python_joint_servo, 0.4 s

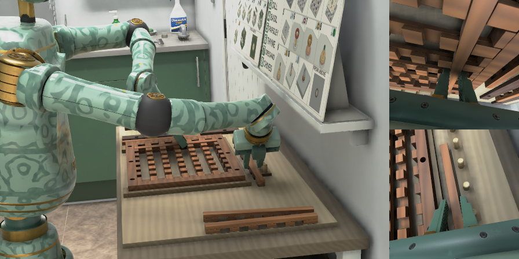R joints 83 25 -83 55 134 -77 -48, 619 -104 41, 1 59 -80, 100 -1 1, 24. L joints 101 31 -116 126 74 -92 -48, 459 124 45, 51 5 -86, 0 100 5, 17. Torso joints 304. Base. Camera 300 -1679 606, 10 95 -28, 99 -12 -5
right.servo_j([1.441, 0.435, -1.452, 0.968, 2.333, -1.340, -0.831])
right.gripper.move(0.024)
left.servo_j([1.769, 0.549, -2.024, 2.193, 1.292, -1.611, -0.841])
left.gripper.move(0.017)
torso.move(0.304)
base.move(0.000, 0.000, 0.000)

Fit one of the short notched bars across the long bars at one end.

right.servo_j([1.440, 0.432, -1.451, 0.959, 2.335, -1.343, -0.835])
right.gripper.move(0.000)
left.servo_j([1.765, 0.553, -2.023, 2.187, 1.292, -1.600, -0.855])
left.gripper.move(0.032)
